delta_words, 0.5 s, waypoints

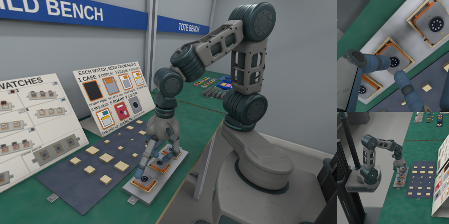R 9 392 477, -1 100 0, -87 -1 49, 15, tips 0 -18 156, 121 0 141, 0 16 156, -121 0 141. Base. Camera 1253, 4 42 90, 100 -9 0

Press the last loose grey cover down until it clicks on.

R left 15 near 28 open 3t500500501i502500498m500502501r498500498 B500500500
